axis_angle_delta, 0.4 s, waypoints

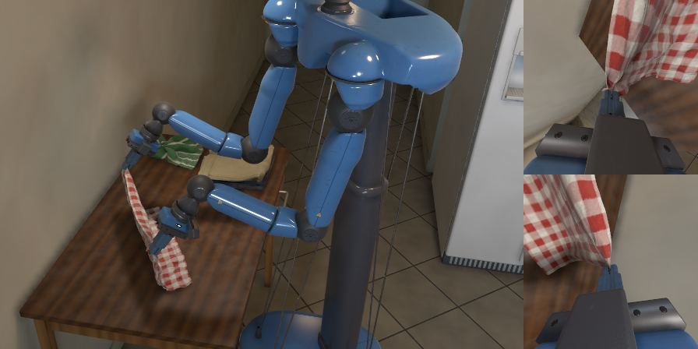R 563 -371 1024, 61 1 -79, 79 0 61, 2. L 554 52 999, 61 0 -79, -79 0 -61, 2. Base. Camera 721 1301 2041, -30 -79 -54, -94 34 3

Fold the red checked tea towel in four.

right position: 2.4 0.0 -2.2; rotation: -0.48 0.87 -0.04 0.9; gripper: 0.3
left position: 2.2 0.0 -2.0; rotation: 0.02 1.00 0.00 0.8; gripper: 0.1
base: 0.0 0.0 0.0
